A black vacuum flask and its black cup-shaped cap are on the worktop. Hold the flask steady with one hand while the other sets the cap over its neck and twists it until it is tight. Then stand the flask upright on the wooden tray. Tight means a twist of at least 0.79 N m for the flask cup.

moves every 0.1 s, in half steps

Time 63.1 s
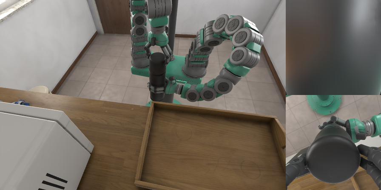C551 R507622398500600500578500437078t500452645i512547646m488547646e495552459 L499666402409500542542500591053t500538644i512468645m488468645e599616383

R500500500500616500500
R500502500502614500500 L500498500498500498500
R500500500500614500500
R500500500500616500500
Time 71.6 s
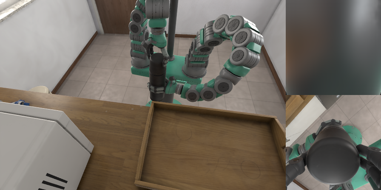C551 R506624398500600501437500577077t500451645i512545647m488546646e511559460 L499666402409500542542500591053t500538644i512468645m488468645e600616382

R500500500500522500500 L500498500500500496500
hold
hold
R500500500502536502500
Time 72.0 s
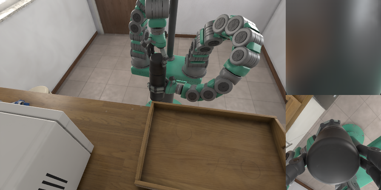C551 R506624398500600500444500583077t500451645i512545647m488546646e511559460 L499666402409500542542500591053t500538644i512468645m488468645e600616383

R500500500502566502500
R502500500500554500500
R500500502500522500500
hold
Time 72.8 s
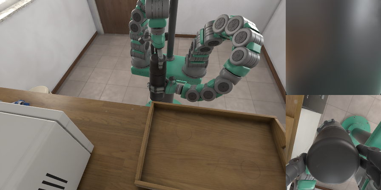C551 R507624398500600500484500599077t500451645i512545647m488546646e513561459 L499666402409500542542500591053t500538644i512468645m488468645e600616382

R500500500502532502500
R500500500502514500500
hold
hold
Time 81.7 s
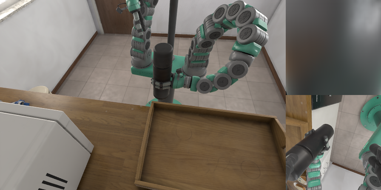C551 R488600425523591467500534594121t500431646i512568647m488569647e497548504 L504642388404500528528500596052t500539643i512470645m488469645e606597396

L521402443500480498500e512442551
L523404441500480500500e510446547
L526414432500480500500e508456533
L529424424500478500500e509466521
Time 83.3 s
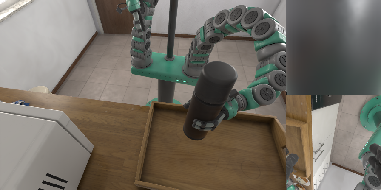C551 R488600425523592467500534594121t500431646i512568647m488569647e497548504 L531616311404500472472501596052t500539643i512470645m488469645e614592387

L524572431502490498500e502550445
L516578452500494498500e502552453
L509570471e502542466
L504548485e501528478
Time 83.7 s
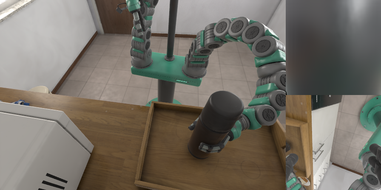C551 R488600425523592467500534594121t500431646i512568647m488569647e497548504 L535629300405500468468501595052t500539643i512470645m488469645e614603377

L501528494e501514490
L502518498e499506494
Le498500496
hold
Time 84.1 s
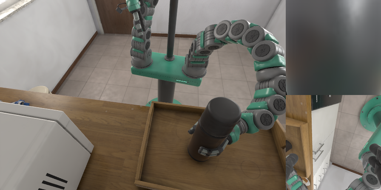C551 R488600425523592467500534594121t500431646i512568647m488569647e497548504 L535634298405500468468501595052t500539643i512469645m488469645e615605375

hold
L500506502502500502500t500484498i500511498m500511498
Lt500501500i500501500m500501500
L498504502i500499500m500499500
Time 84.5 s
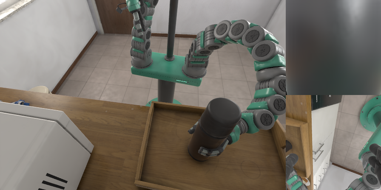C551 R488600425523592467500534594121t500431646i512568647m488569647e497548504 L535635299405500468468500595055t500540644i512468645m488468645e615605375

L500502500t500501500i500499500m500499500
Lt500500499i500499500m500499500
L500500500t500501500i500498500m500498500
Lt500507501i500488501m500488501
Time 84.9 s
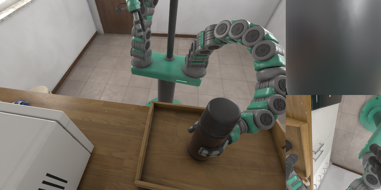C551 R488600425523592467500534594121t500431646i512568647m488569647e497548504 L535635299405500468468500595060t500543643i512466645m488466645e615605376

L500498500t500514502i500479501m500480501
Lt500518502i500473500m500472500
L500498500t500518501i500479500m500479500
L500498500t500518500i500483500m500483500
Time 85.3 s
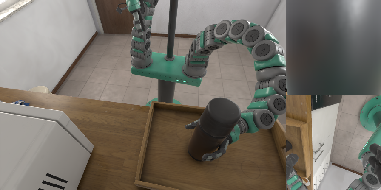C551 R488600425523592467500534594121t500431646i512568647m488569647e497548504 L535634299405500468468500595103t500561646i512441646m488441646e615605376

L500496500t500510500
hold
L502498500
L508498503t500499500
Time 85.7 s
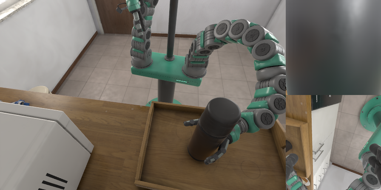C551 R488600425523592467500534594121t500431646i512568647m488569647e497548504 L535634299405500468468500595122t500571645i512432647m488432647e615605376

L515498506
L521498508t500499500
L527500509
L536500512
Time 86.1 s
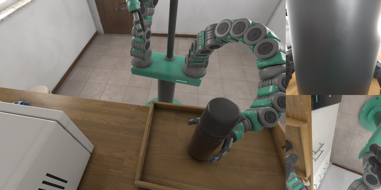C551 R488600425523592467500534594121t500431646i512568647m488569647e497548504 L540633300405500468468500595121t500570645i512432647m488432647e618604378

L546498517
L567494524
L586490532
L597482535e557482540
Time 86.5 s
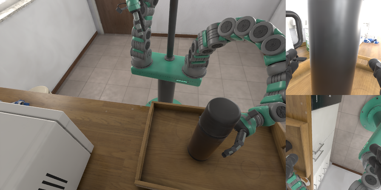C551 R488600425523592467500534594121t500431646i512568647m488569647e497548504 L553632305405500467467500595121t500570645i512432647m488432647e627604383

L597474533
L586472532
L576472525
L552480518
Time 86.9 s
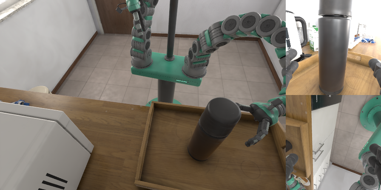C551 R488600425523592467500534594121t500431646i512568647m488569647e497548504 L571627311406500467467500594121t500570645i512432647m488432647e637600391

L532486512
L515494506
hold
L500502500
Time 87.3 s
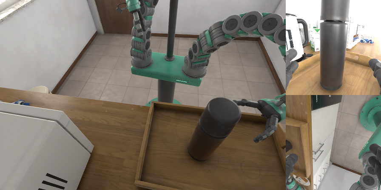C551 R488600425523592467500534594121t500431646i512568647m488569647e497548504 L576625312405500468468500595121t500570645i512432647m488432647e640599393

hold
hold
hold
hold
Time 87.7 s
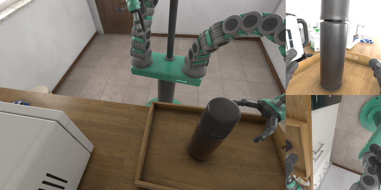C551 R488600425523592467500534594121t500431646i512568647m488569647e497548504 L576626313405500468468500595121t500570645i512432647m488432647e640599393

hold
hold
hold
hold
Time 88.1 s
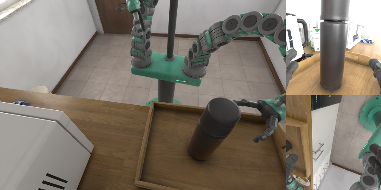C551 R488600425523592467500534594121t500431646i512568647m488569647e497548504 L575626313405500468468500595121t500570645i512432647m488432647e640599393

done
